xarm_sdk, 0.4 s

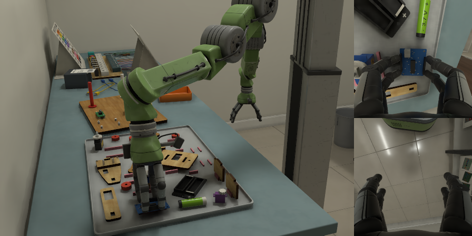R 71 -458 601, 0 0 -100, 99 13 0, 126, tips 18 -74 147, 18 74 147, -18 74 147, -18 -74 147. L 410 676 847, -8 24 -97, -32 91 26, 52, tips 18 34 146, 18 -34 146, -18 -34 146, -18 34 146. Base. Camera 284 1371 1314, 8 -93 -36, -100 -7 -3
right.set_servo_cartesian([70.6, -457.6, 601.4, 180.0, -0.1, 97.6])
right.set_gripper_position(850)
right.move_thumb(18.4, -73.9, 146.7)
right.move_index(18.4, 73.7, 146.7)
right.move_middle(-18.4, 73.7, 146.7)
right.move_ring(-18.4, -73.7, 146.7)
left.set_servo_cartesian([409.9, 676.4, 847.0, 165.2, 0.6, -160.7])
left.set_gripper_position(352)
left.move_thumb(18.3, 33.8, 146.4)
left.move_index(18.4, -34.3, 146.1)
left.move_middle(-18.4, -34.0, 146.3)
left.move_ring(-18.4, 33.8, 146.4)
base.move(0.0, 0.0, 0.0)

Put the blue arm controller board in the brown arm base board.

right.set_servo_cartesian([70.4, -457.4, 601.6, 180.0, -0.1, 97.6])
right.move_thumb(18.4, -73.8, 146.7)
right.move_index(18.4, 73.6, 146.7)
right.move_middle(-18.4, 73.6, 146.7)
right.move_ring(-18.4, -73.6, 146.7)
left.set_servo_cartesian([409.9, 676.9, 852.2, 165.1, 0.6, -160.7])
left.set_gripper_position(246)
left.move_thumb(18.3, 20.5, 142.9)
left.move_index(18.4, -14.7, 141.4)
left.move_middle(-18.4, -13.8, 141.6)
left.move_ring(-18.4, 13.4, 141.8)
base.move(0.0, 0.1, 0.0)
